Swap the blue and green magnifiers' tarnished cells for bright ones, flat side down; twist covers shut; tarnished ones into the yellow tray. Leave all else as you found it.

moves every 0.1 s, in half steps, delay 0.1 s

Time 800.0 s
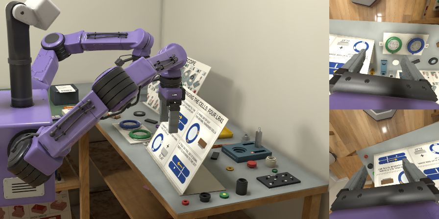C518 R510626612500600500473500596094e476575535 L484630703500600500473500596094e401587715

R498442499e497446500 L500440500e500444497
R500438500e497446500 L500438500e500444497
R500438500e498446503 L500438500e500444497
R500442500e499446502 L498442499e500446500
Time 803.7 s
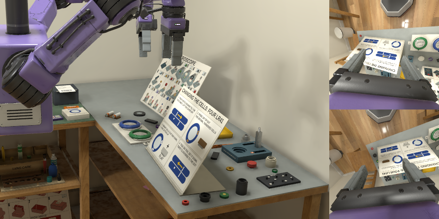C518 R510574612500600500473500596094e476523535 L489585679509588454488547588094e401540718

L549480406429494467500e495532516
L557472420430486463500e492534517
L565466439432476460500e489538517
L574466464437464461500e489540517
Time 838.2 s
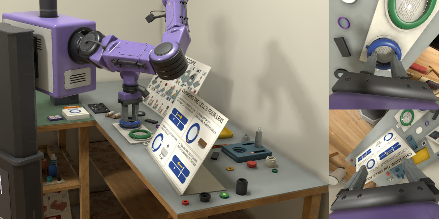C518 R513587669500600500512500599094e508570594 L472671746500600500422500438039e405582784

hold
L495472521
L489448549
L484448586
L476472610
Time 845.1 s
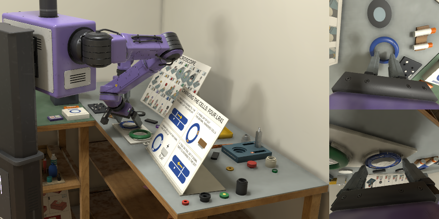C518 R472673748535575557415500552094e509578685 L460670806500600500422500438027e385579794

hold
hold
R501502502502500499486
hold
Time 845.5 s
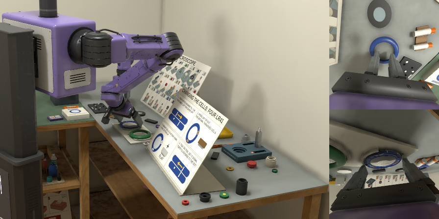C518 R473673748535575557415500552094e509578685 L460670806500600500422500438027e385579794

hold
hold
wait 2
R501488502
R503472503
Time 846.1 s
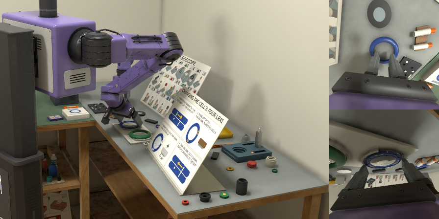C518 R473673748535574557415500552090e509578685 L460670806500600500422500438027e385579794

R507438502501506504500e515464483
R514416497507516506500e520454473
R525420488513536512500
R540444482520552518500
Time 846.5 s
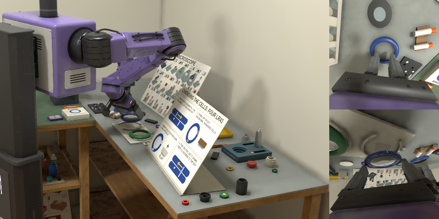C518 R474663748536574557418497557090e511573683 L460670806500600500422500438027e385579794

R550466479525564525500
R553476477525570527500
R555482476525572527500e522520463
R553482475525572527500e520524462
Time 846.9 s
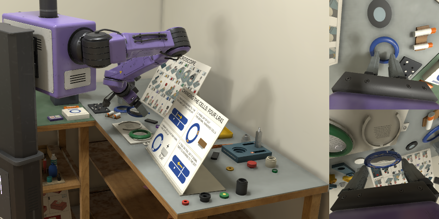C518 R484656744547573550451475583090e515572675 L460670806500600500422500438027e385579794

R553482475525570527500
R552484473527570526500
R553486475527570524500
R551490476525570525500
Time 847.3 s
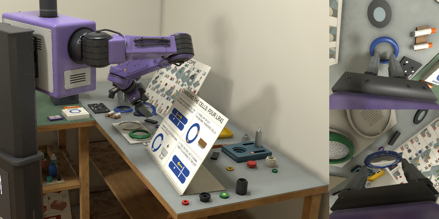C518 R493653740555574540494456590090e519576668 L460670806500600500422500438027e385579794

R549492477525570527500
R546496476525570527500
R546498476527570526500e510530460
R545500478525570527500
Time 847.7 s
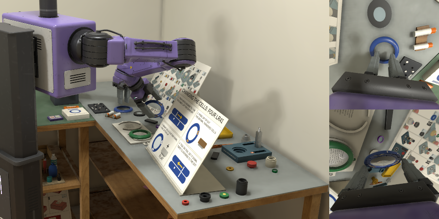C518 R501652736557578528538446575090e521579662 L460670806500600500422500438027e385579794

R545502478525570527500
R545504478525570525500
R543504477525570525500
R541504480527570524500
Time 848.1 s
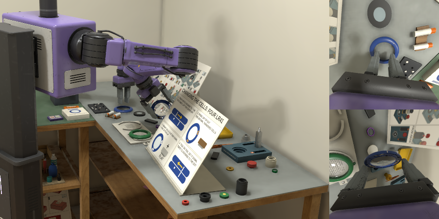C518 R508653733554583517569445548090e522583657 L460670806500600500422500438027e385579794

R541504480527570526500
R540504480525566525500e501528459
R527502487517546517500
R514502492508524510500
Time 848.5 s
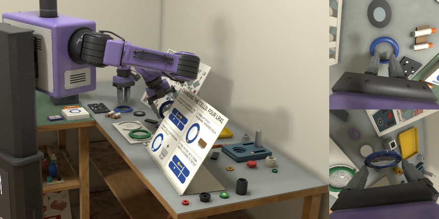C518 R515654729545589509589454504090e523588648 L460670806500600500422500438027e385579794

hold
R500500500 L498500501
hold
hold
hold
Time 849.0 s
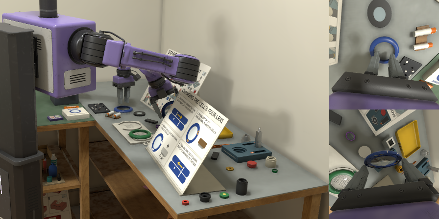C518 R516654729544589509589455501090e523588648 L460670806500600500422500438027e385579794

Re502484506
R498498501e506456515
Re508424525
Re505408530
Re499402535 Le500498500
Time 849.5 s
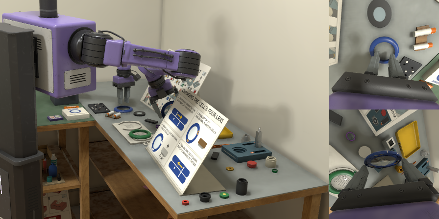C518 R516654729545589509589455501090e523578651 L460670806500600500422500438027e385579794

Re490400540
Re481396546
Re474400549
Re463400555
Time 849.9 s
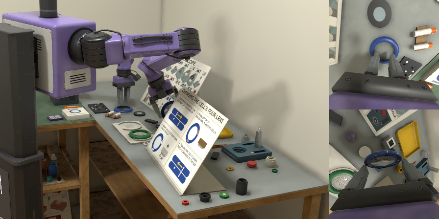C518 R516654729545589509589455501090e521561659 L460670806500600500422500438027e385579794

Re452402559
Re441402564
Re429408566
Re419414568
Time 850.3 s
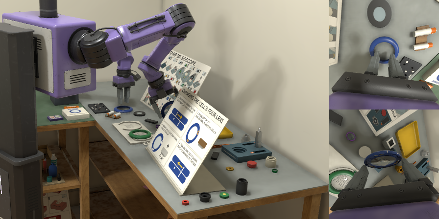C518 R516654729544589509589455501090e512544670 L460670806500600500422500438027e385579794

Re408424572
Re396434575
Re389444573
Re396460564
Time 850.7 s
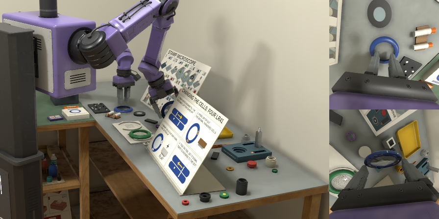C518 R516654729544589509589455501090e495532682 L460670806500600500422500438027e385579794

hold
hold
R502500499
hold
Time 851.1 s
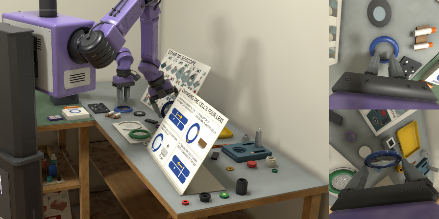C518 R516654729544589509589455501090e487530687 L459670806500600500422500438027e385578794

hold
R526502505513522501500e508508499
R554504511526542501500
R579506514535558501500
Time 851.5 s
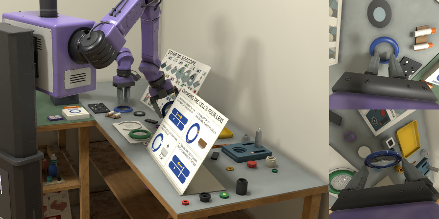C518 R518654729545589509589456494090e488531687 L459670806500600500422500438027e385579794

R586508516537562503500
R588508515537564503500
R584506517537564503500
R583506515537562501500
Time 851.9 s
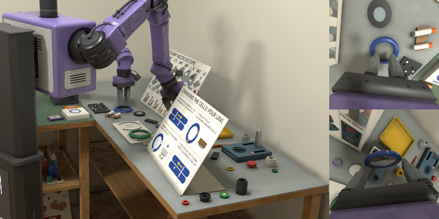C518 R531655732547588511582462458090e494534685 L460670806500600500422500438027e385579794

R584504517537562501500e533534491
R586506516537562503500e532538494
R584506517537562503500
R583508515537562503500
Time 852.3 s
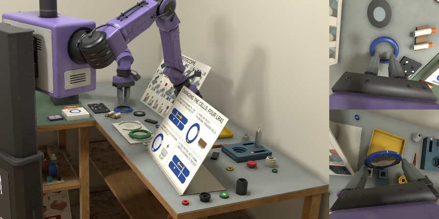C518 R547657735550586512556478420090e502542682 L460670806500600500422500438027e385579794

R580512514535560501500
R565530513529550502500
R547544510522536500500
R526538505513520499500
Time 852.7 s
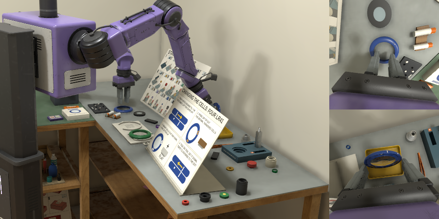C518 R560660738553584511526496403090e507552682 L460670806500600500422500438027e385579794

hold
hold
hold
hold
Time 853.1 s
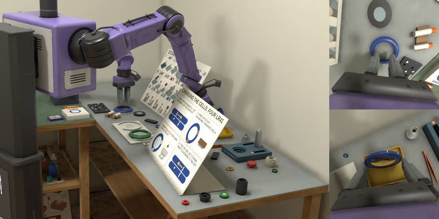C518 R562664738554584511520500402090e507554683 L460670806500600500422500438027e385579794

R500500500
R502502499500500494500
R502502499504500481500
R503504501505500470500
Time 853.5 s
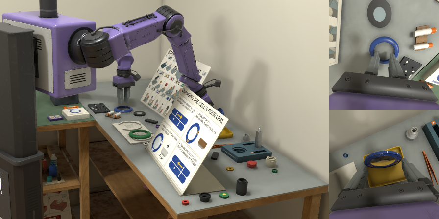C518 R562664738554583511520500402090e507554683 L460670806500600500422500438027e385579794

R503502501507500463500
R503504501507500463500e461518548
R503504501507500463500
R503504501507500463500
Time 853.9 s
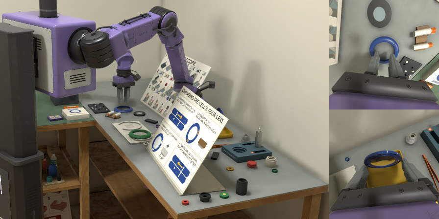C518 R563665738571569514520500402090e500557692 L460670806500600500422500438027e385579794

R503500501508500460500
R501502502508500460500
R501500502508500460500e478548526
R501500502507500467500
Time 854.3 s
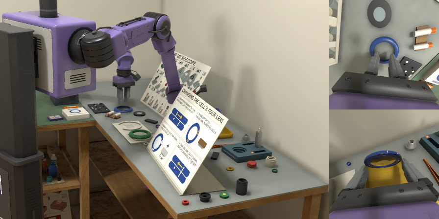C518 R564665738584551517520500402090e495564698 L460670806500600500422500438027e385579794

hold
hold
hold
hold
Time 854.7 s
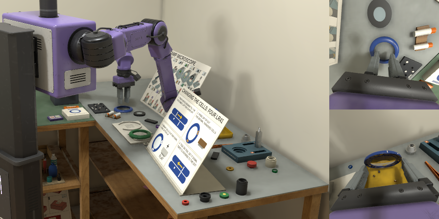C518 R564665738590541518520500402090e493567699 L460670806500600500422500438027e385579794

hold
hold
hold
R501490497495500526500
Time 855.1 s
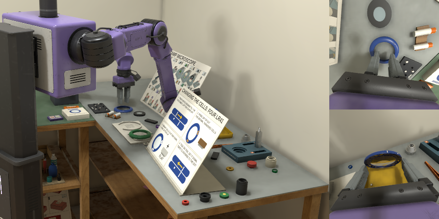C518 R564665738590541518520500402090e493567699 L460670806500600500422500438027e385579794

R499478496488500552500
R494466496485500572500
R485464499483494577500
R468466500477478563500
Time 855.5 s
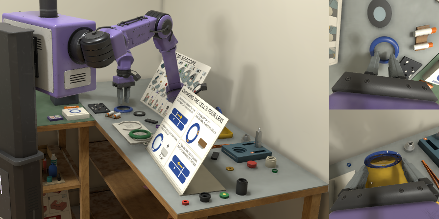C518 R563662737575565513519498402090e502553689 L460670806500600500422500438027e385579794

R451470500471458541500
R438478494466442518500
R429484489464434501500
R428490485465430492500
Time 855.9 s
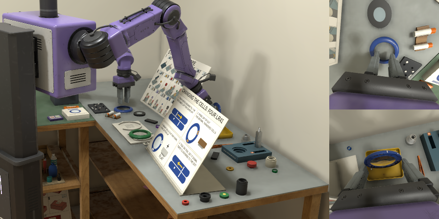C518 R555657737555582515543488411090e503544683 L460670806500600500422500438027e385579794

R428492485465428488500
R430494484465428488500e455462517
R430494484465430488500
R430494484465430488500
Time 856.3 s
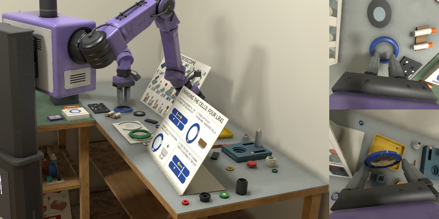C518 R543656734553582521574468441090e496537685 L460670806500600500422500438027e385579794

R428494485465430488500
R428494485465428488500
R430494485466428490500
R430494485468430489500
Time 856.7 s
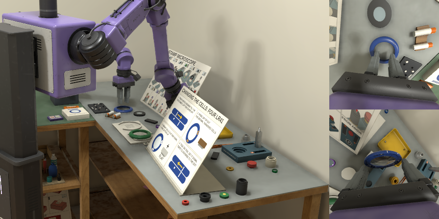C518 R531655732549583526587453485090e488531687 L460670806500600500422500438027e385579794

R430496486467430487500e446476517
R429498489466430485500
R431498495467430483500e442486522
R432500503468430478500e460492513
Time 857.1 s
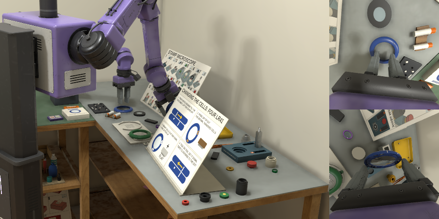C518 R519654729544585529580448531090e479528690 L460670806500600500422500438027e385579794

R436502508471430475500e476498509
R439504515472430472500e483504511
R442506521476432471500e486508514
R442508527477432468500e489514517
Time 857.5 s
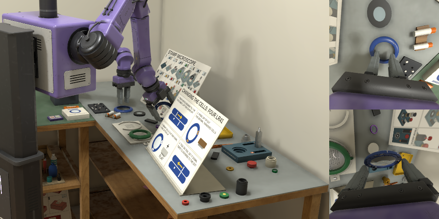C518 R508654731545584532550447568090e475528692 L460670806500600500422500438027e385579794

R443508529477432468500e492518518
R441510531476432466500e494520517
R441510531478432466500e496520519
R441510531478432466500e498522518
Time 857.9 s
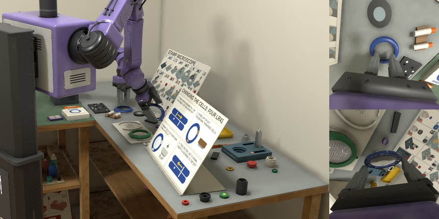C518 R499656735546580538513451586090e473530694 L460670806500600500422500438027e385579794

R443508531478430466500e501522514
R441508531478430466500e503522514
R441510531478430466500e505522513
R441510531478432466500e505522513
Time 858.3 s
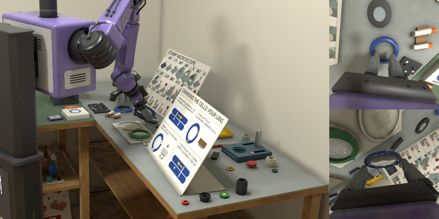C518 R489657741544576547467465588090e473534697 L460670806500600500422500438027e385579794

R441512530478432466500e507524512
R439518530479432467500e510530513
R442528527479436469500e515540518
R456548519484452476500e528562521
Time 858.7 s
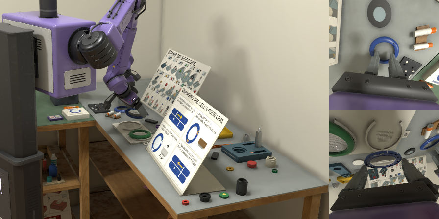C518 R477660747538574555426489566090e475540700 L460670806500600500422500438027e385579794

R474562510490470487500e538576520
R490554502e533564513
R497530499499496498500e519534505
hold
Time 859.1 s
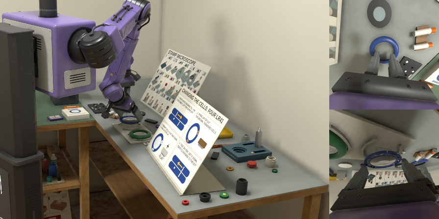C518 R473669749535575557415500552090e480550703 L460670806500600500422500438027e385579794

hold
R498498501
hold
R500504500502502499500
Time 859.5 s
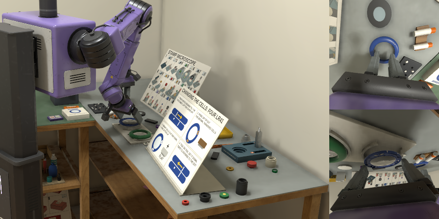C518 R473670748535574557415500552090e480550703 L459670806500600500422500438027e385579794

R499510498502506499500e505516502
R499510496e513524501
R499508498e518520497
Re519514495
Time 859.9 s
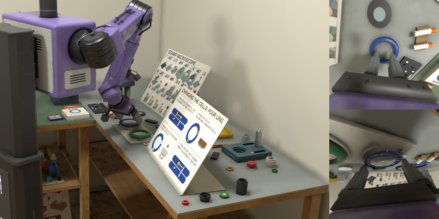C518 R472671748537574557416500554090e481553703 L460670806500600500422500438027e385578794

Re519514495
R499504498e521516494 Le496506501
R500506500e519518495
R500510500e519522495
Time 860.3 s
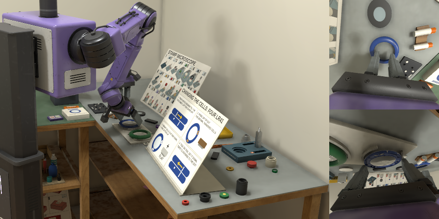C518 R473672748537574557416500555090e485555702 L460670806500600500422500438027e385579794

R500510500e516522496
R500508500e510516498
Re507510497
hold
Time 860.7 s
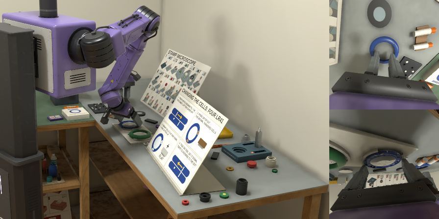C518 R473673748537574557416500555090e487558702 L460670806500600500422500438027e384579794

R499502498500500500500
hold
hold
R500502500500500500510
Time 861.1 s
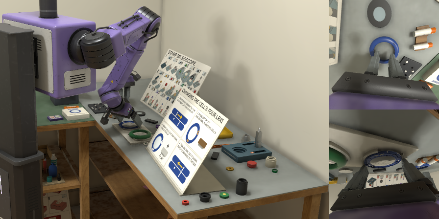C518 R473673748537573557416500555090e487558702 L460670806500600500422500438027e384580794

hold
hold
hold
R500476500
R505450496498502501500 L497498499500500500486
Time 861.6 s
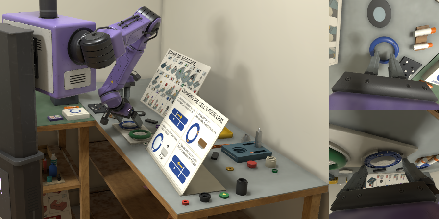C518 R472673748537574557416500555094e487558701 L460670806500600500422500438027e384580794

R521420483496510506500 L481482496507500506500
R540406465492518512500 L459466494515500511500
R557398452490524519500 L434464489524500518500
R564396445489528521500 L415478486528500523500
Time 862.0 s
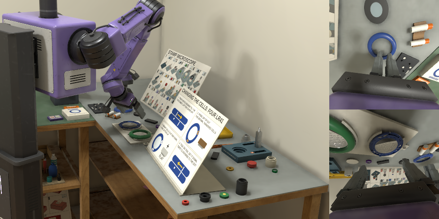C518 R478658744537578551421498561094e493543691 L454666806495600507422501438013e381575795

R569396441488530524500 L404490484532500526500
R569396439485532523500e539414363 L400496485534500527500
R569396439486532525500 L398498486535500529500
R568398437486532525500 L402506485535500529500
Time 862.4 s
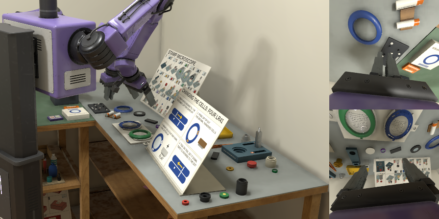C518 R490640733534586538434493575094e501528668 L437665803480594526422501438013e378568796

R569400435486534525500 L420526488528500523500
R570404432484534525500 L444546489520500518500
R570408427484534525500 L468542495511498511500
R572414425485534527500 L487526499
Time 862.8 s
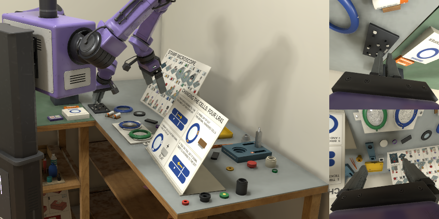C518 R500625723528592527449491585094e502522649 L427669801470587538422500438013e380567796

R576418419483536528500 L496508500
R575422413483536528500
R575426411483536528500e512538403
R574430409483538528500e521556410
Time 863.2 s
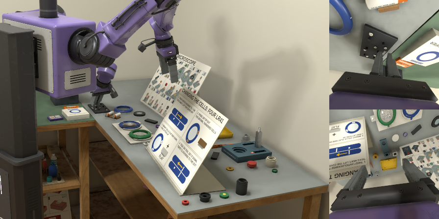C518 R515609708516598512471492595094e503525623 L426671801469587539422500437013e382569795

R575434406481538529500e525566421
R574440409481536529500e520562441
R552458435486526520500e512542465
R527478466e506520487
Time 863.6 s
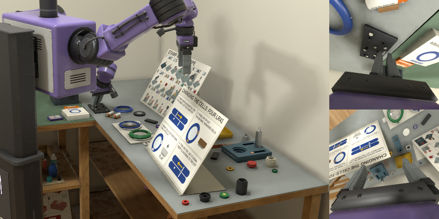C518 R527599693501600502492498600094e507535611 L426671801469587539422500437013e382569795

Re502504499
hold
hold
L500508500
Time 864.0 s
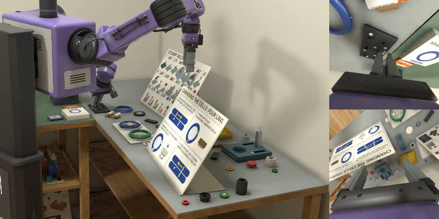C518 R528598692500600500494500600094e507536611 L426671801469587539422500437013e382569795

R501500497 L502516499
L502524499
L500524500
hold
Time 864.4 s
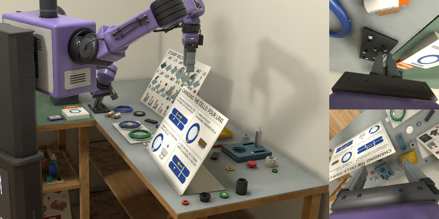C518 R528598692500600500494500600094e507536611 L426675801468587539422500437013e383571795

hold
hold
L500500500
hold
L500500500500500500497
